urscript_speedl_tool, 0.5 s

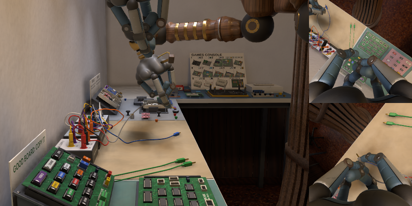R 47 229 1238, 40 91 -3, -91 40 5, 0, tips 0 20 148, 14 1 176, 0 -25 106, -13 1 175. L -13 19 810, 21 93 31, 97 -15 -20, 0, tips 0 -20 150, 20 0 179, 0 24 107, -20 0 179. Base. Camera 383, 0 18 98, 100 0 0

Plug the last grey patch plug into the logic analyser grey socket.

speedl(in_tool([-0.186, 0.051, -0.105, -0.48, -0.16, -0.50]), a=5) # right
rq_move(255) # right
set_thumb([0.000, 0.000, 0.000]) # right
set_index([0.000, 0.000, 0.000]) # right
set_middle([0.000, 0.000, 0.000]) # right
set_ring([0.000, 0.000, 0.000]) # right
speedl(in_tool([0.000, 0.000, 0.000, 0.00, 0.00, 0.00]), a=5) # left
rq_move(255) # left
set_thumb([0.000, 0.001, -0.004]) # left
set_index([0.000, 0.000, 0.000]) # left
set_middle([0.000, 0.000, 0.000]) # left
set_ring([0.000, 0.000, 0.000]) # left
set_base([0.000, 0.000, 0.000])
